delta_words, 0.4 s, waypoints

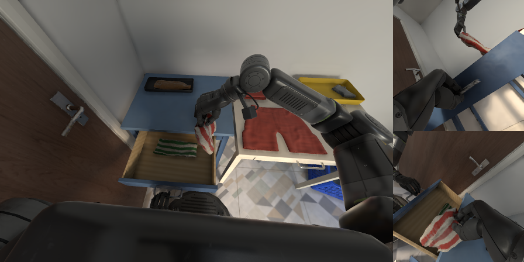R 35 387 290, 0 100 5, -100 0 4, 0, tips 21 44 122, 24 59 127, 3 55 125, -13 49 122, -27 51 110. L -138 685 85, 6 45 89, -6 89 -45, 0, tips 15 -41 124, 20 -50 126, 4 -45 123, -13 -49 122, -28 -53 109. Base. Head 5 55. Camera 1375, 0 84 55, 100 0 0

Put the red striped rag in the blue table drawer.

R left 12 down 19 near 35 tipaway 0t498527485i496477490m501490495r500501500l500500500 L near 3 tipright 1t505469485i498521490m501509494r500502499l502505498 B500500500
